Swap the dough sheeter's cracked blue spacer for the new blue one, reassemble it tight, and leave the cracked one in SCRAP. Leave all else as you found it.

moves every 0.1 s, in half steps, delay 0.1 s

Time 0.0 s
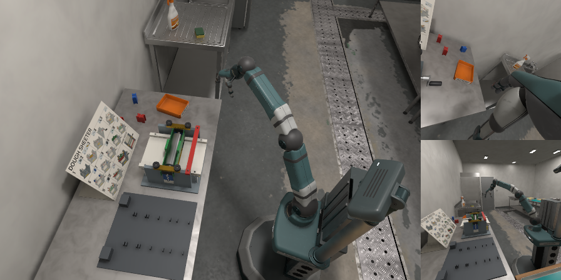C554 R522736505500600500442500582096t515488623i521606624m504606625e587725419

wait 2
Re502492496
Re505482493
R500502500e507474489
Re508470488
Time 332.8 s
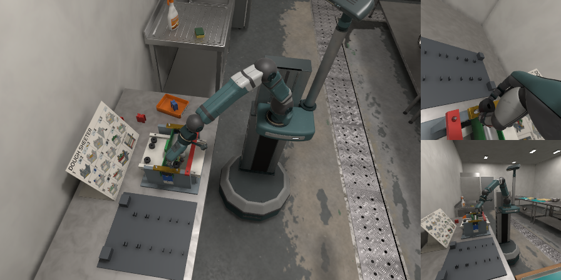C554 R467769413500600501416500446014t515526624i515565625m507545563e559683475

R500500500
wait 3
R500508500
R498518499
R498520499
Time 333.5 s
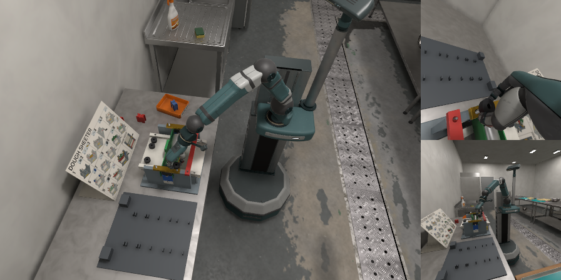C554 R467770413500600501416500446014t515526624i515565625m507545563e559683474

R500518500
R502518501
R500516500
R500510500
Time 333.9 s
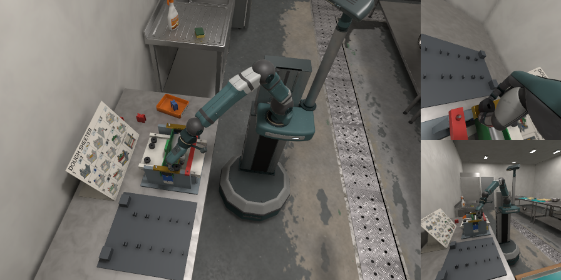C554 R467774413500600501416500446014t515526624i515565625m507545563e558684473

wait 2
Rt501512497i502488497
Rt500504499i500496499
Rt500499500i500501500
Rt500497500i500503500
Rt500495500i500505500
Rt500495500i500507500m500499505
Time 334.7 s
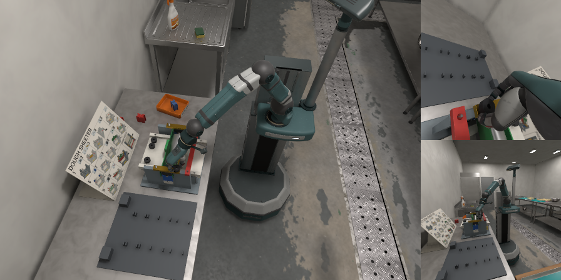C554 R467775413500600501416500446016t515525624i515567626m507545563e557684473

Rt500497500i500505500m500498507
Rt500499500i500502500m500499509
R498500499t500496500i500505500
Rm500501504
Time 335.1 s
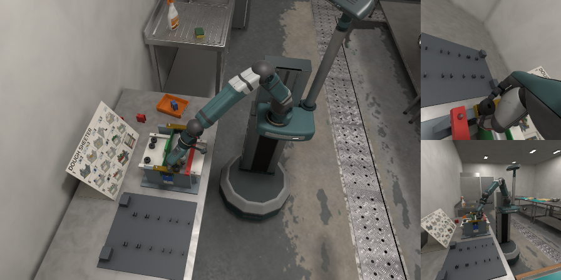C554 R467776413500600501416500446023t515520624i515573626m507543569e557684473

R497502494502498501500
R492502469502494501500m500500502
R483502446500492500500
R465502450500496500500
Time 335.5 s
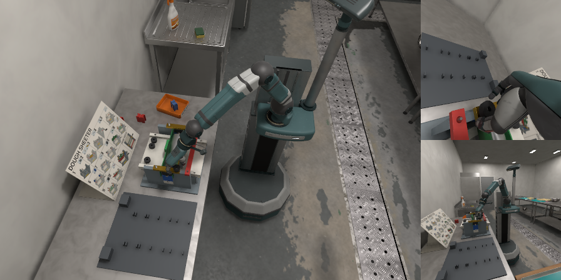C554 R466776412499600501416500445029t515517624i515577626m507544573e556686472

R449502473500500500500t501505500
R445502510500506500500t499507500
R459502540499508502500t494507500
R494502555499508502500t491503500
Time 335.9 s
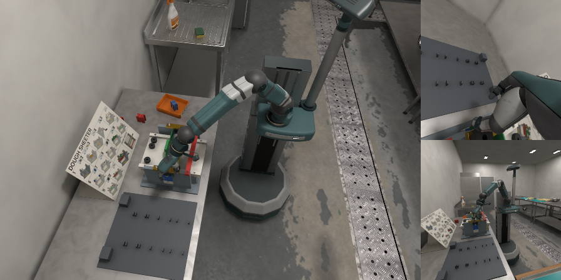C554 R459776404500600502417501444033t522513624i515578626m507543574e549692468

R528502551t491497500
R551502522500498500500t495494500
R555502490500494500500t499492501
R536502460500490500500t502493501
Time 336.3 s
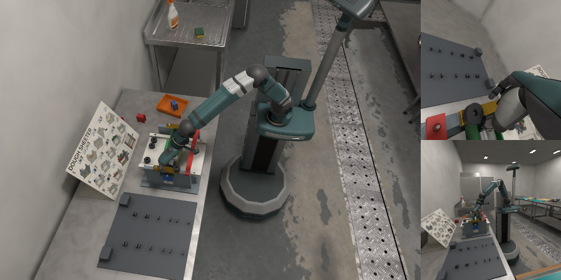C554 R460776413499600501415500448025t510521624i515578626m507543574e553687472

R512502443500490500500t506495501
R478502450t509501501
R451502472500502500500t509508500
R445502510500508500500t504512500
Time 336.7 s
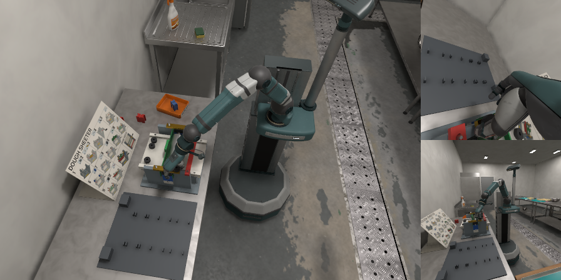C554 R465776406499600501418500443040t510506624i515578626m507543574e553689469

R458502541500510500500t498513499
R491502556499508502500t493508499
R525504551t490499500
R553504523500498500500t491493501
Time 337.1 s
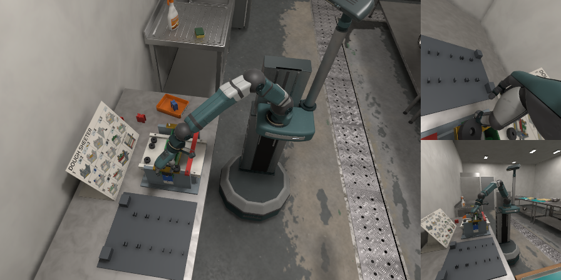C554 R455776410500600501415500448020t522526623i515578626m507543574e549691470

R559504490500492500500t495489501
R539502459500490500500t499488501
R514502442500490500500t507490502
R479502449t511499501
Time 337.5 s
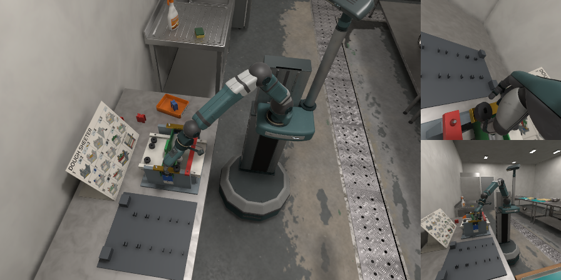C554 R464776411499600501417500445032t504514623i515578626m507543574e555687471

R452502471500500500500t511507501
R445502510500506500500t506512500
R457502543500510500500t499513500
R490502558500508500500t494509500
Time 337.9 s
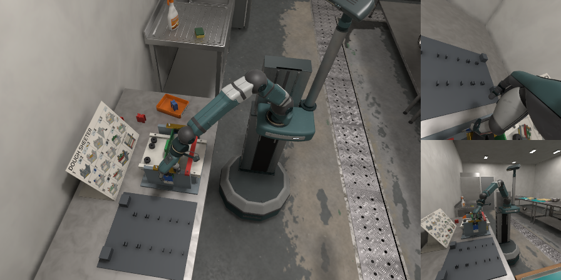C554 R458777404500600502417500444035t525510624i515578626m507543574e550692467

R524504553500504500500
R551506522500498500500t490493501
R560504488499494502500t494488501
R541504460500490500500t499488501
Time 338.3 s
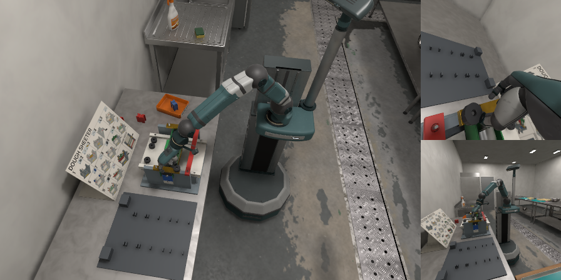C554 R458777414500600501414501448019t517527623i515578626m507543574e552688472

R514502442500490500500t507490501
R479502449t510499501
R452502471500500500500t510506501
R447502511500506500500t505511500
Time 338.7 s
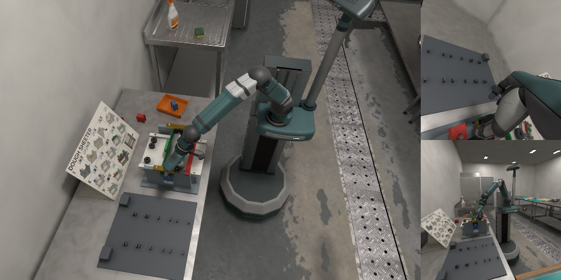C554 R464777405499600501418500443041t513505624i515578626m507543574e553689469

R457502543499510502500t499512500
R488500557499508502500t494509500
R524504553500504500500t488500500
R552506525500498500500t489492501
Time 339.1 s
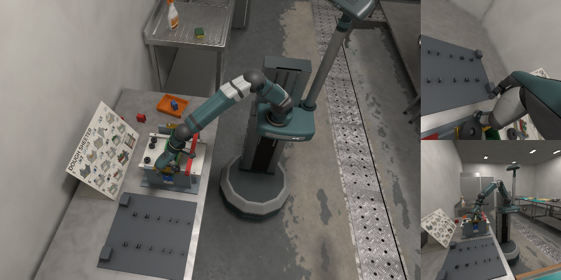C554 R455776410499600501415500448020t524526623i515578626m507543574e549691470

R561504491500494500500t494488501
R536502469500492500500t499489501
R509502457500492500500t505492501
R489502447500494500500t508498501
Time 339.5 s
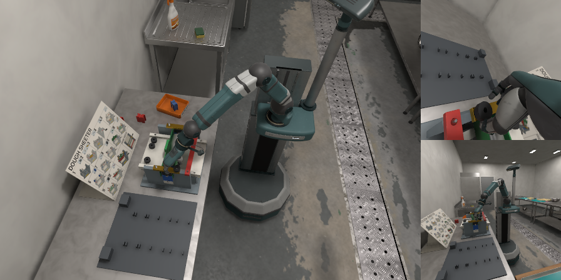C554 R464777411499600501416500446031t507515624i515578626m507543574e554687472

R487502446500494500500t510505501
R517502471500494500500t509514501
R549502514t504514500
R534496561499506502500t500506500
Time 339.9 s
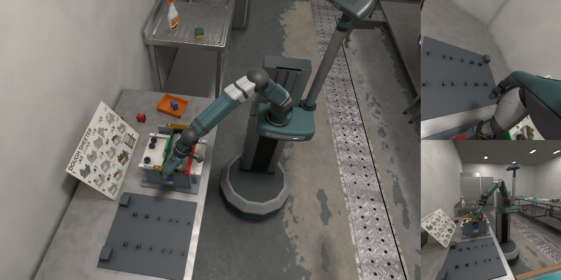C554 R464778402500600502419501442035t516511625i515578626m507543574e553689468

R491496581499514502500
R460502547t498498500
R457504500501504498500
R483502468501498498500
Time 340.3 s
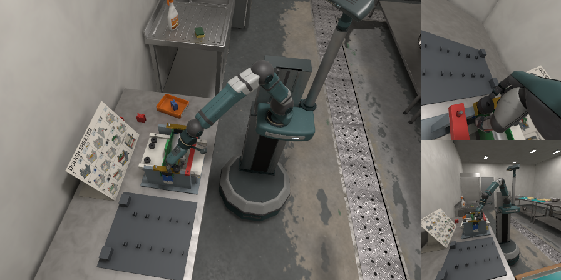C554 R465777414499600501416499446029t516517625i515578626m507543574e556685473

R503498456500494500500
R499498445499492502500t504507500
R492500442499492502500t508512500
R519498467499494502500t512519501
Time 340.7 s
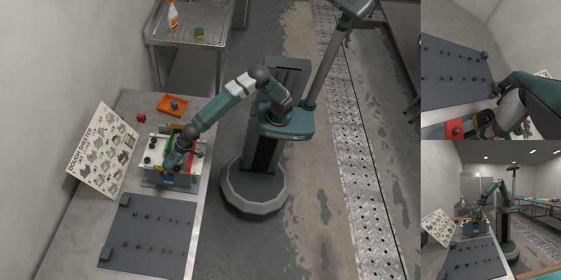C554 R464777407500600502417501444044t506502623i515578626m507543574e553688469

R546498506t509525500
R533498558500506500500t502508500
R491496581500514500500t499499500
R459502548t497495500
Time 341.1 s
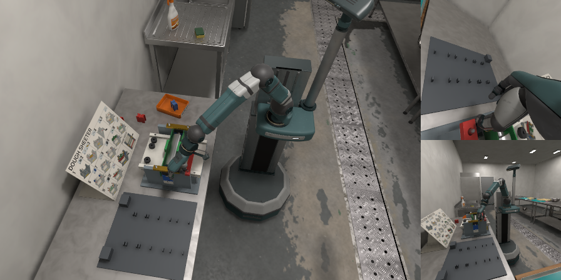C554 R469777408499600501418500442024t518522624i515578626m507543574e557685471

R457504500501504498500t498495500
R481502467500498500500
R505498460500494500500
R509498471t504507500
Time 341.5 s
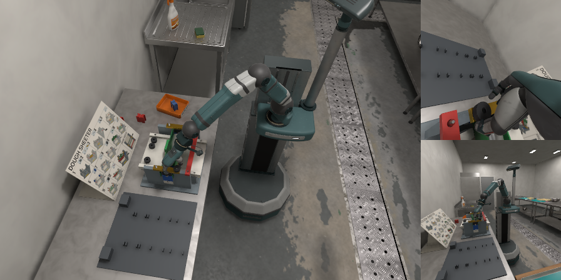C554 R463777412500600501416500446036t512510624i515578626m507543574e554687471

Rt510510501
R503498490499500502500t514513501
R502498492t517515501
Rt520516501
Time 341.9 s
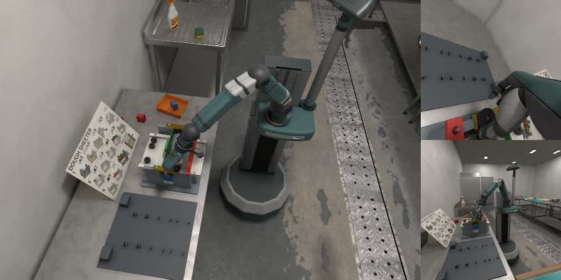C554 R464777409499600502417500444039t503507623i515578626m507543574e554688470

R499500493t522518500
R498500490t524520499
R491500473500500500500t526522499
R485498451500496500500t528523498
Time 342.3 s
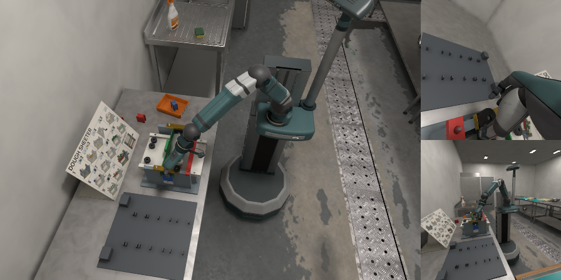C554 R464777409499600502418500443038t503508623i515578626m507543574e554688470

R509498462t529528497
R544502503500498500500t509517498
R536496560497506501500t490494502
R497496587499514502500t485487503
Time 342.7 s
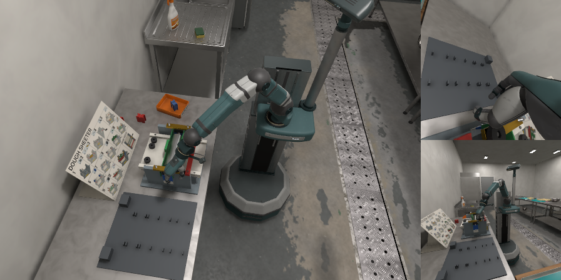C554 R468778403499600502420501441016t531530621i515578626m507543574e555687468

R461502557500512500500t487488502
R453504507
R476500472501498498500
R502500458500494500500
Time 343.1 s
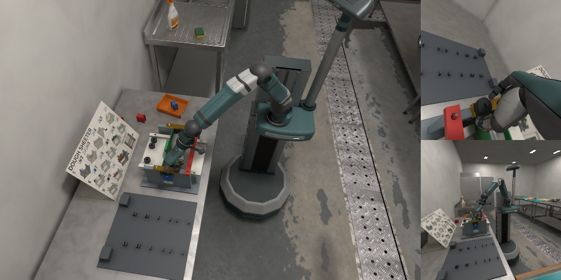C554 R464777413499600501416500446030t516516625i515578626m507543574e555686472

R512500452500492500500
R511500449499492502500t508510500
R506498458499494502500t512515500
R500498478t511518500
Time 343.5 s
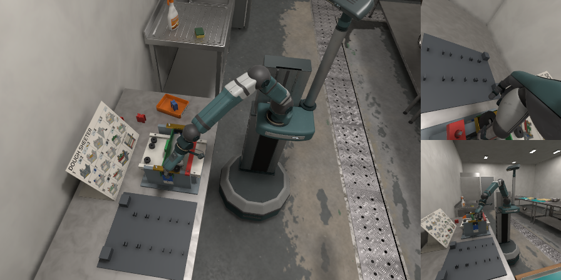C554 R464778407500600502418501443042t504503623i515578626m507543574e553688469

R499500497t503505500
R501498503t499499500
Rt497496500
R500500500
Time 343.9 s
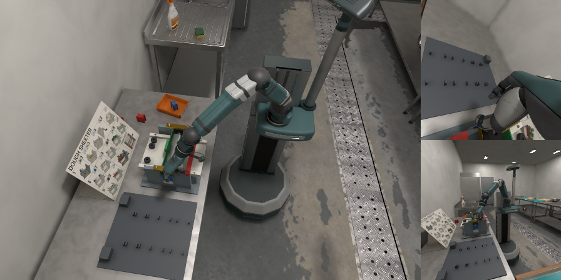C554 R465777403499600501419500441026t518520624i515578626m507543574e553689468

hold
R499502502
hold
hold
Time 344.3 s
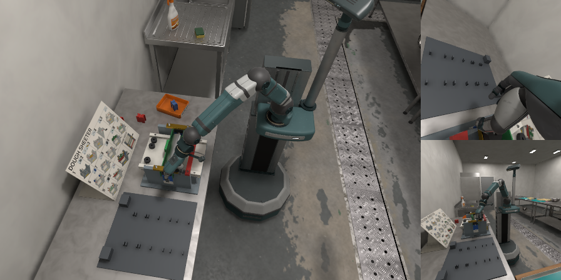C554 R465777403499600501419500441030t515516624i515578626m507543574e553689468

hold
R495476504500502500500
R487454511500504500500
R466452530500508500500
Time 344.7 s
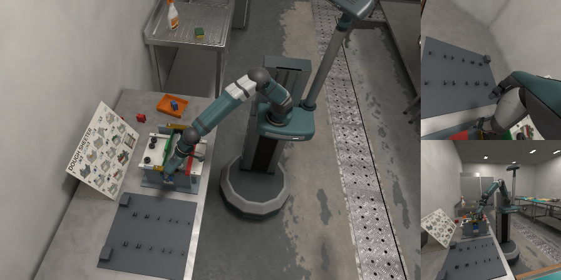C554 R464776403499600501419500442030t515516624i515578626m507543574e553689468

R446468546500512500500
R428490560500516500500
R418506570500518500500
R416512575500518500500
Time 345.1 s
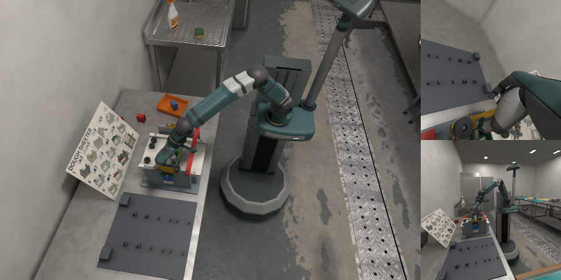C554 R454769412499600501414500448030t515516624i515578626m507543574e551689471

R413512576500518500500
R416516575500516500500
R419524573500516500500
R436544557500512500500
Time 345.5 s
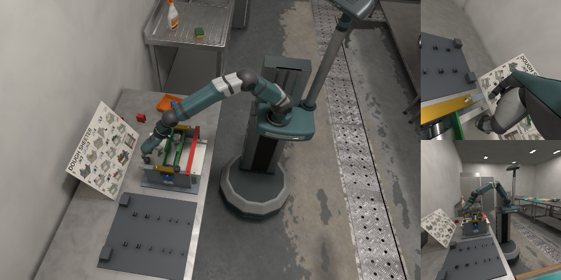C554 R437772427500600501408500460030t515516624i515578626m507543574e540696474

R455562539499508502500
R477564522
R492552511
R500530504
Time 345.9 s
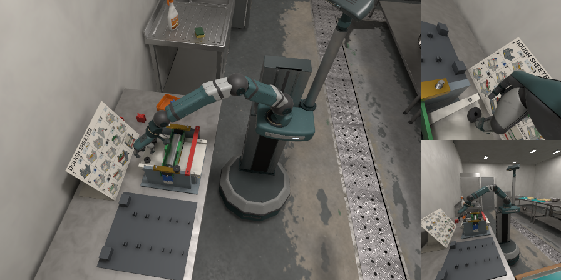C554 R427781435500600501406500466030t515516624i515578626m507543574e533704476

R500510500500500500500
hold
hold
hold
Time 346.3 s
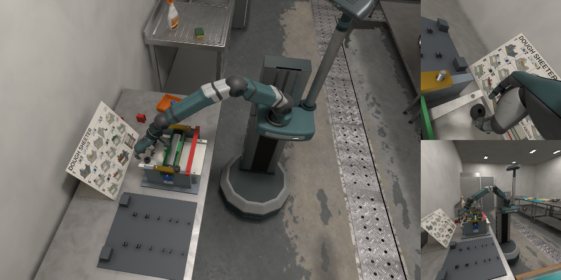C554 R427787436500600501406500466030t515516624i515578626m507543574e532705476

hold
R501500498
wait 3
R502518501
R504536502t500505500i500494500
R504542502
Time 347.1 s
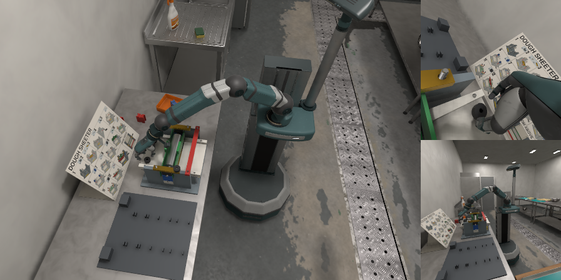C554 R427789436500600501406500466030t515516624i515578626m507543574e532706476

R502532501i500494500
R500518500t500504500i500494500
Rt500503500i500494500
Rt500503500i500494500
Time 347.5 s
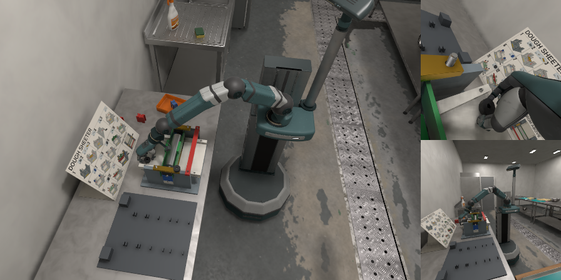C554 R427795436500600501406500466020t515522624i515570626m507543574e530708475

Rt500503500i501494500
Rt500504500i501494500
Rt500501500i500497499
Rt500506499i500493498m500500499
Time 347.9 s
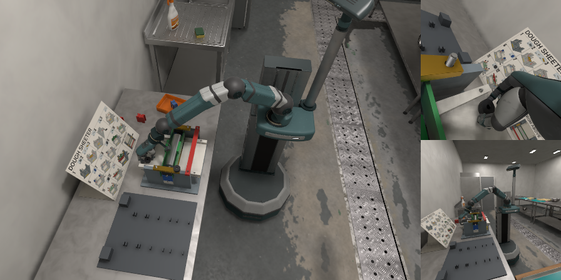C554 R427795436500600501406500466016t515523624i515565626m507543574e530708475

R500498500t501512497i502488496m500500497
R500488500t501516496i502485495
R501474498m500500497
R505456496t501516496i502484495m500500497
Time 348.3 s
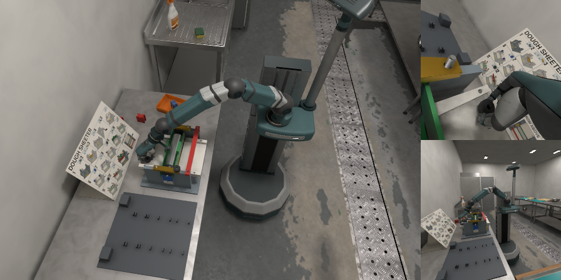C554 R427793436500600501406500466015t516524624i515564625m507543572e530708475

R509444491m500500497
R519430476500496500500m500500497
R531424462500492500500m500500497
R541426447500490500500
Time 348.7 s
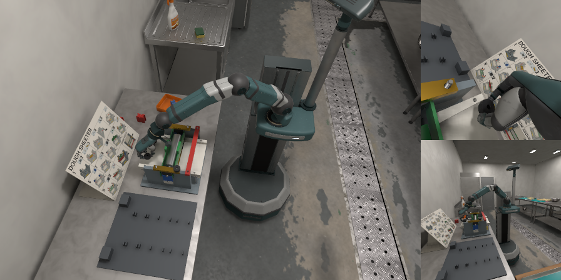C554 R430781432499600501407500464015t516525624i515564625m507544568e534703475

R545432440500488500500m500500497
R544442442501488498500
R538452448501490498500m500500497
R529472461500494500500
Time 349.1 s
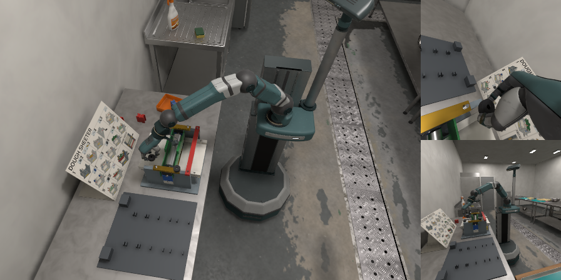C554 R439767421500600501410500457015t516525624i515564625m507544565e541696473

R520494474500496500500
R510518485m500501499
R504532493
R501526498500500500500
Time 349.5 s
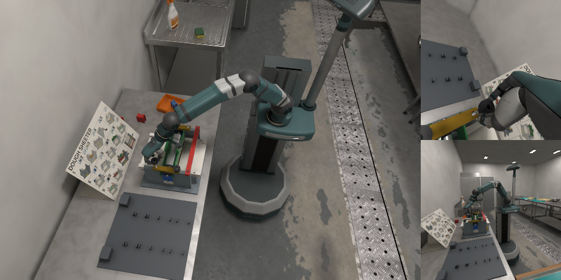C554 R442766416500600501411500454015t516525624i515564625m507544564e543695471

hold
hold
R499508502
R497516501
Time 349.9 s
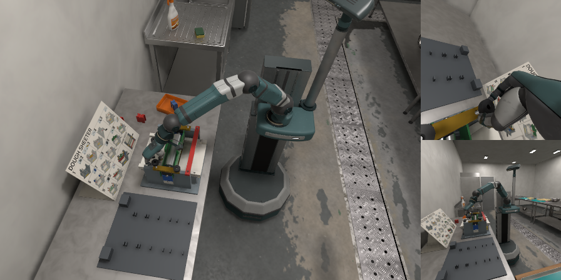C554 R442770416500600501411500454015t516525624i515564625m507545563e543695471

R497520501500502500500
R500518500
R500518500
R500518500500500500500
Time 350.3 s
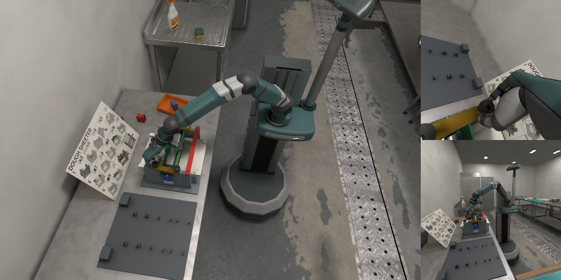C554 R442774416500600501411500455015t516525624i515564625m507545563e542696471

hold
R500504500
R500502500
hold
Rt501512497i502489497
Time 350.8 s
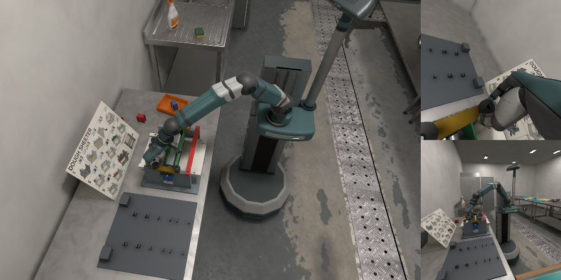C554 R442775416500600501411500455015t516524624i515563625m507545563e542697470

Rt500504499i500496499
Rt500499500i500501500
Rt500497500i500503500
Rt500495500i500505500
hold
Rt500498500i500505500m500500502
Rt500501500i500504500m500499506
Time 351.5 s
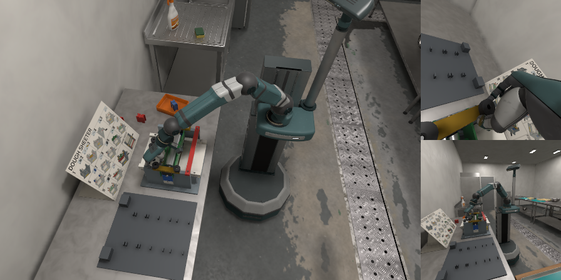C554 R442776416500600501411500455022t515520624i515568625m507545563e542697470

Rt500497500i500507500m500498507
R500500500i500507500m499499507
R498502495502498501500i500505500m499500505
R491502470502494501500m499501504
